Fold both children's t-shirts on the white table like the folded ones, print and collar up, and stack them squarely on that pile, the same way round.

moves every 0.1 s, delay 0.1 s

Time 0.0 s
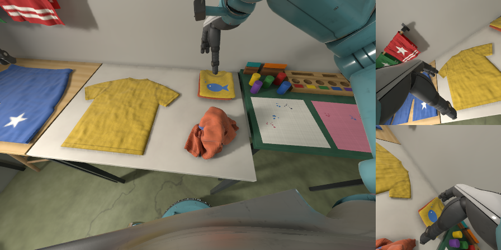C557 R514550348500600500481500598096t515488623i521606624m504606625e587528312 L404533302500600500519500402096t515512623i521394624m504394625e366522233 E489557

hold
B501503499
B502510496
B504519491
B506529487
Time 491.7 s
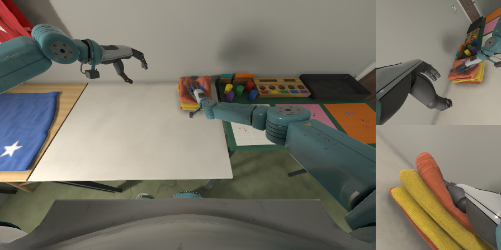C557 R509637386490588546480453586030t556603575i527643597m504653602e565570299 L448573360520595523437531428066t515493624i521413625m504413625e376540277 E500557

R502500498t499501499
R501501498
R501501497
R501500497
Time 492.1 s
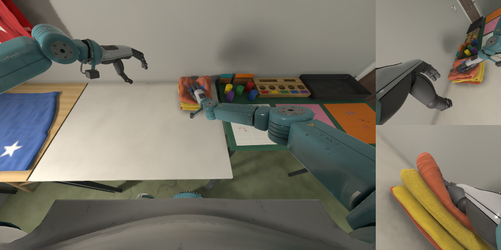C557 R510637385490589545480454586029t555604574i527643597m504653602e567570299 L448573360520595523437531428066t515493624i521413625m504413625e376540277 E500557

R501500499
hold
hold
hold
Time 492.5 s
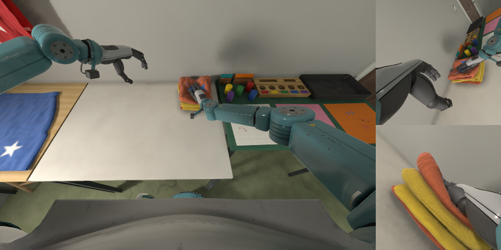C557 R510637384490589545480454586029t555604574i527643597m504653602e568570299 L448573360520595523437531428066t515493624i521413625m504413625e376540277 E500557

hold
R500494500t500499501
R500487500
R501482500
R501480500t501500500e510486505
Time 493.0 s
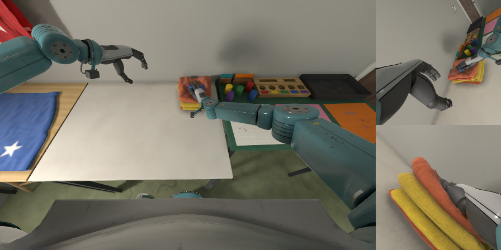C557 R510634384490589545480454586030t555604575i527643597m504653602e569569299 L448573360520595523437531428066t515493624i521413625m504413625e376540277 E500557

R500479499e510484506
R501477498e511485505
R502476495e514485503
R504474493e516484502
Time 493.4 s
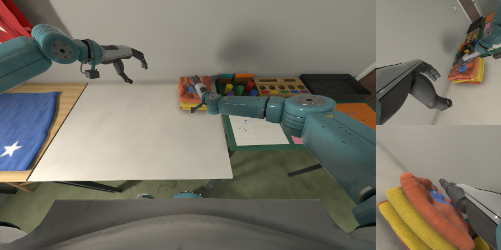C557 R511624383490588546480453586030t556604575i527643597m504653602e574563301 L448573360520595523437531428066t515493624i521413625m504413625e376540277 E500557

R504474491e517484501
R505474490e517484500
R507476489500500501500e518485499
R508476489499500501500
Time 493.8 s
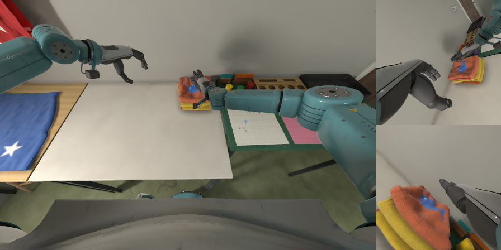C557 R513613379490588546480453586030t556604575i527643597m504653602e581557302 L448573360520595523437531428066t515493624i521413625m504413625e376540277 E500557

R510477488498501501500
R511477488
R513479487499501501500
R514479486499500502500
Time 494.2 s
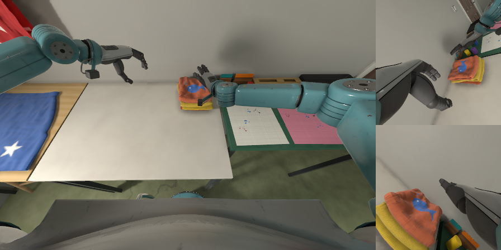C557 R517603374489589544482454587030t556604575i527643597m504653602e589550300 L448573360520595523437531428066t515493624i521413625m504413625e376540277 E500557

R516480485498500502500
R517482485e520485491
R518484485499501501500e520485490
R518485485499501501500
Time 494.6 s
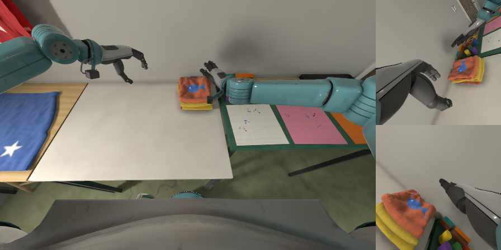C557 R524595367487589543483455588030t556604575i527643597m504653602e598545296 L448573360520595523437531428066t515493624i521413625m504413625e376540277 E500557

R518486485498501501500
R518487486
R517489487499500501500
R516491487499500501500
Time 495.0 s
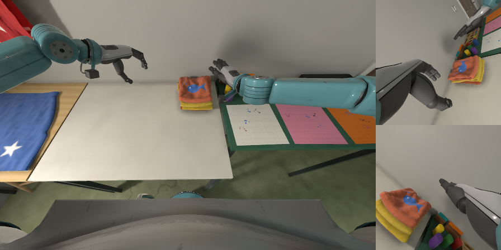C557 R532589361487590542485457589030t556604575i527643597m504653602e607540291 L448573360520595523437531428066t515493624i521413625m504413625e376540277 E500557

R515493488
R513494490499500501500
R508496494
hold
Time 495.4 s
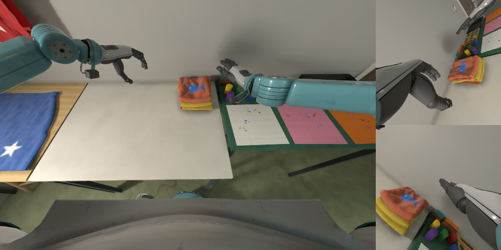C557 R538586356485590541486457589030t556604575i527643597m504653602e614538284 L448573360520595523437531428066t515493624i521413625m504413625e376540277 E500557

hold
hold
hold
R502499496500500499500 L499500496t500503500i500498500m500498500
R504497491 L497500491t500508500i500492500m500492500
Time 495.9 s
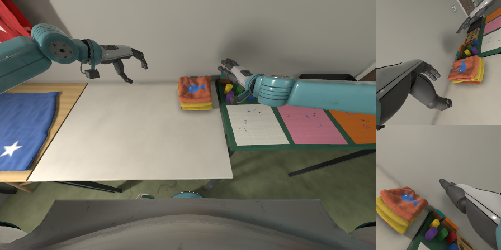C557 R538585356485590540486458589030t556604575i527643597m504653602e614538284 L448573360520595523437531428066t515493624i521413625m504413625e376540277 E500557

R505495488500500499500 L495500488t500514500i500487500m500487500
R506494487500501498500 L494500486t500516499i500484499m500483500
R506494485500501498500 L494500485m500488500
R506493484500500498500e507493491 L493500484t500506499
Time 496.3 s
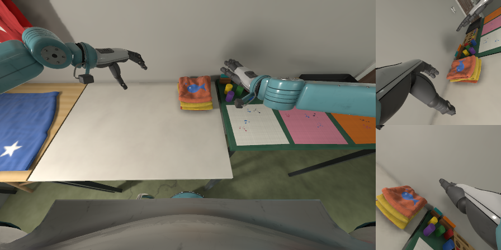C557 R540583351488591541485458589030t556604575i527643597m504653602e617537281 L445573354520595523438531428096t515509624i521397625m504397625e373539273 E500557

R507493483500500498500 L493500483
R507493484501500498500 L493500483
R506494485500500498500 L494501484
R506494486500500498500 L494500486
